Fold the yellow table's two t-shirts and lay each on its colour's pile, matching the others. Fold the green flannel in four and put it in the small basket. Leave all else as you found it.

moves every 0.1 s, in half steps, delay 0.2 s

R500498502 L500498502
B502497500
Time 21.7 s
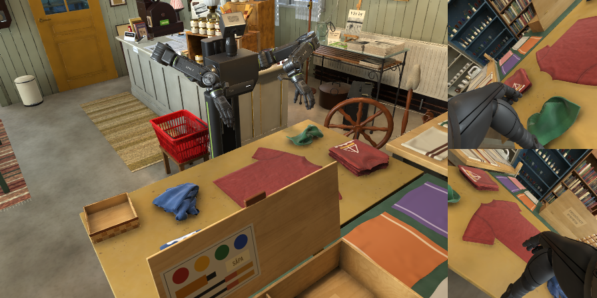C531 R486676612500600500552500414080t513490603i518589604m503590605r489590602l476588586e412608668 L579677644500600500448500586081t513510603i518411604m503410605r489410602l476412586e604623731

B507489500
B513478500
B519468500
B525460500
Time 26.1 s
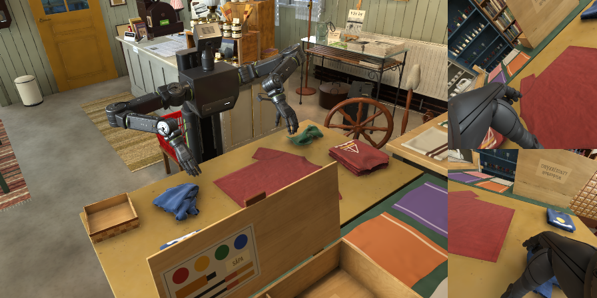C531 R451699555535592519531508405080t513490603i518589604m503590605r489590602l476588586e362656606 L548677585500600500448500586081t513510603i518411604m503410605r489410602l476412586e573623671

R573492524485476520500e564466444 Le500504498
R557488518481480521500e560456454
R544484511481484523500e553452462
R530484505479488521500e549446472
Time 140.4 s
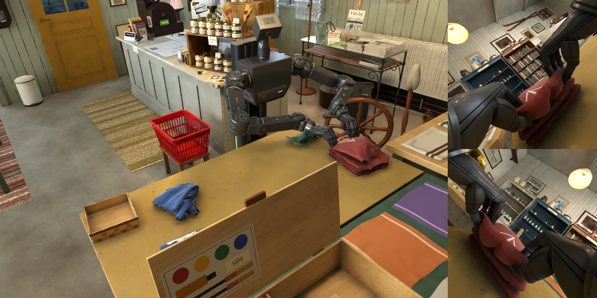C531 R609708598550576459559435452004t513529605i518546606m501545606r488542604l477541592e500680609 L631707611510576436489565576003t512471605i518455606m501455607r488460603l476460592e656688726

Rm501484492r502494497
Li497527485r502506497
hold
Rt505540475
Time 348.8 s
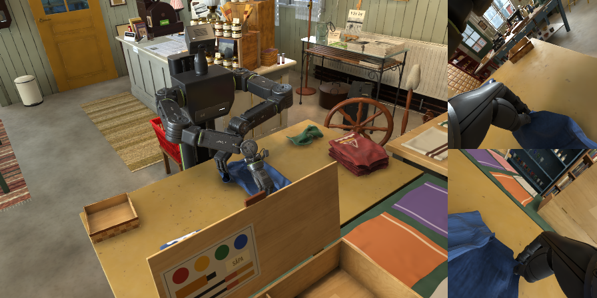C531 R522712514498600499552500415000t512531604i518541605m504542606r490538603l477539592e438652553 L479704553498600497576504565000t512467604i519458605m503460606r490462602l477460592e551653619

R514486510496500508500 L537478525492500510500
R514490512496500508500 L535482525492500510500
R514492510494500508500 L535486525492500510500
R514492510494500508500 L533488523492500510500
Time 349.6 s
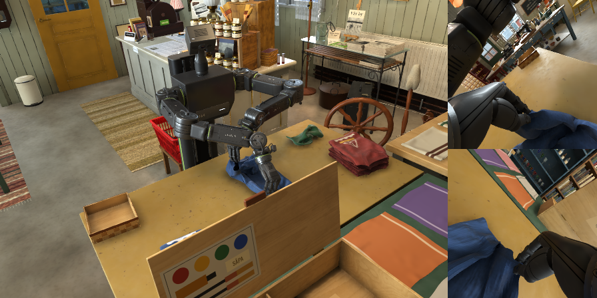C531 R527709517489599494552500414000t512531604i518541605m504542606r490538603l477539592e446650556 L492697560487598488574518565000t512467604i519458605m503460606r490462602l477460592e566653633

hold
R498498502
hold
hold
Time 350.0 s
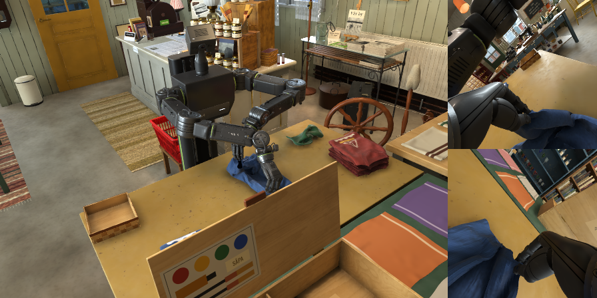C531 R529708517487599492552500415000t512531604i518541605m504542606r490538603l477539592e448650557 L495696562484598486574522564000t512467604i519458605m503460606r490462602l477460592e569655637

hold
hold
hold
R496498500
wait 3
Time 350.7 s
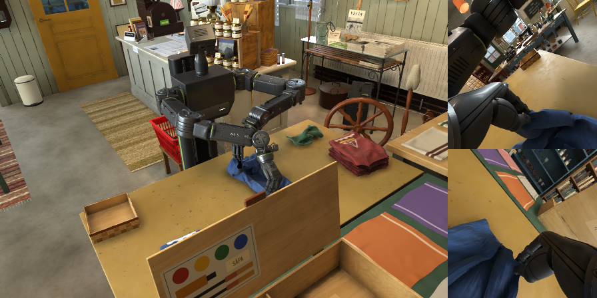C531 R528708517487599492552500415000t512531604i518541605m504542606r490538603l477539592e448650557 L494696562484598486574522564000t512467604i519458605m503460606r490462602l477460592e569655637

R502498506498502502500 L508500508498500502500
R506498508498502504500 L520500515494500506500
R512498510496500506500 L527502521494500508500
R514498510496500506500 L529502523492500510500
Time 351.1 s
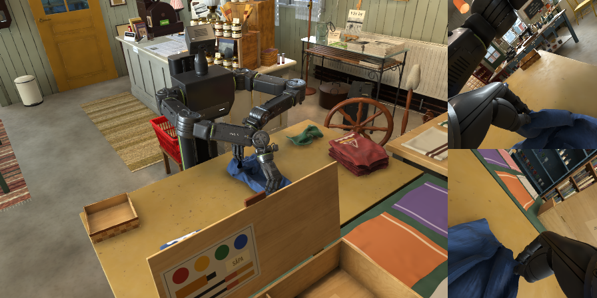C531 R528708517486599492551500414000t512531604i518541605m504542606r490538603l477539592e448650557 L495696563483597485574522564000t512467604i519458605m503460606r490462602l477460592e569655638

R514500510496500508500 L531504523492500510500e523518545
R512500510496500508500 L533506523492500510500e522520549
R514500512494500508500 L537508525490500510500e520522551
R516500513494500510500 L537512527490500512500e520530557
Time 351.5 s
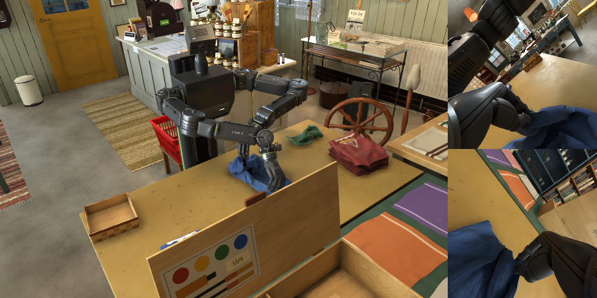C531 R531708519482598489551500414000t512531604i518541605m504542606r490538603l477539592e452650559 L501697566478595480572530563000t512467604i519458605m503460606r490462602l477460592e574658645

R516502513494500510500 L539518527488500514500e516534557
R516504513494500512500 L539524527488500514500e512542558
R514508510492500512500 L535530525488500514500
R512510510492500512500 L531532523490500514500
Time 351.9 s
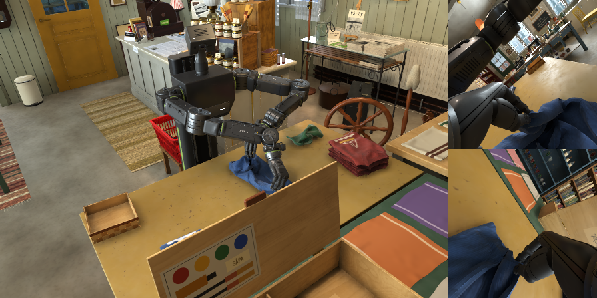C531 R534709521476596486551500414000t512531604i518541605m504542606r490538603l477539592e458650562 L508699570470592474569540560000t512467604i519458605m503460606r490462602l477460592e578663655

R508510508492500510500 L525534519490500514500
R506510508494500510500e525522523 L520534515488500514500
R504510506494500510500e521528521 L516536511488500514500
R502510504494500510500 L512536508490500512500
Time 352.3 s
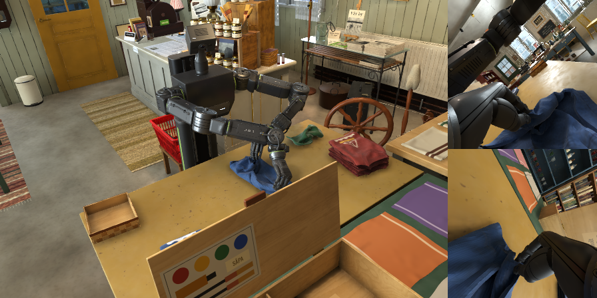C531 R536710522470593481551500414000t512531604i518541605m504542606r490538603l477539592e464652566 L514705574463587467565550557000t512467604i519458605m503460606r490462602l477460592e579671665

R504510504494498508500 L508534506490502512500
R502508504496500508500 L504530506492500510500
R498506504 L500522504494500506500
R496502502498500502500
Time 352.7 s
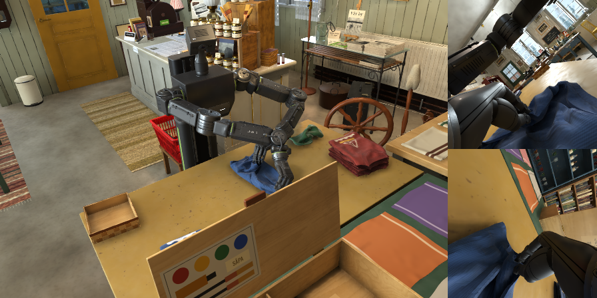C531 R537712522464591478552500414000t512531604i518541605m504542606r490538603l477539592e467656569 L516711575456581462561558553000t512467604i519458605m503460606r490462602l477460592e576681671

hold
hold
hold
hold
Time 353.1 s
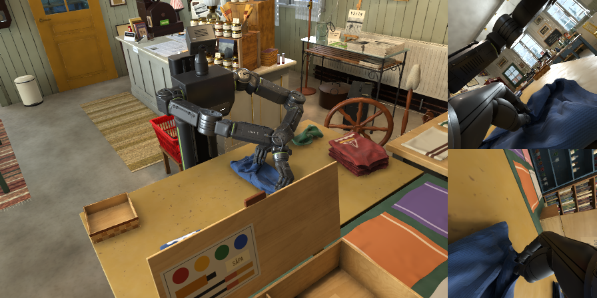C531 R537713523463590477552500414000t512531604i518541605m504542606r490538603l477539592e469657571 L516713575454580460560561552000t512466604i519458605m503460606r490462602l477460592e575685673

hold
hold
L496498500
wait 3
Rt506539476i496476486l500501500 Lt506463476i496523487m502513492
Rt504529485i498486492m500495496r499506501l499505501 Lt504473485i498513493m501505495r499494501l498495501
Rt501505497i499505499m499510499r499514501l498515502 Lt501498498i499494500m500488501r499485502l498486501
Rt500486501i500520500m499516500r500521500l500524500 Lt501517501i500481500m500482500r500479501l500477500
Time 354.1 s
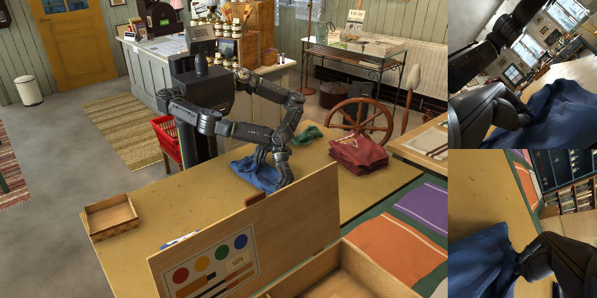C531 R537713523463590477552500414000t512531604i518541605m504542606r490539603l477540592e468657571 L516713575454580460560560552000t512466604i518458605m503460606r490462602l476460592e575685673

Rt501482501i500519500m500519500r500521500l501519499 Lt502521501i500482500m500480499r500485500l501482499
Rt501482501i500517500m500513500r501511499l502508499 Lt501520501i500483499m500485499r501492499
Rt500493500i500506500m500506500r501505499l501504499 Lt500508500i500493499m500493499r501494499l501495499
Rm500501500 Lt500501500i500498500
